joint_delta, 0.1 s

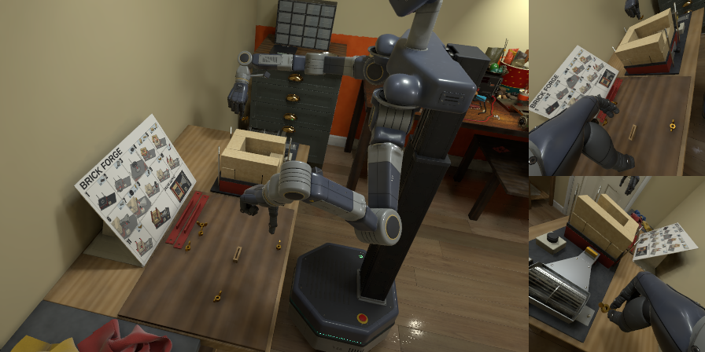R joints 29 78 -79 33 111 -85 -90, 611 -220 127, -1 0 -100, 1 100 0, 0, tips 15 36 124, 17 49 125, 6 44 67, -10 42 59, -22 40 53. L joints 87 52 -46 89 78 -104 -54, 380 460 191, 0 0 -100, -76 65 0, 80, tips 15 1 124, 24 -94 126, 7 -94 126, -10 -41 66, -21 -39 60. Torso joints 601. Base. Camera 282 1131 832, 12 -80 -59, -98 -20 8

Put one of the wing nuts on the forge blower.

R476459494447491531444500t502508498i501496499m500500500r500500500l500500500 L500499500500500500499499t500499500i500500500m500500500r500500499l501500499 T501 B500500500
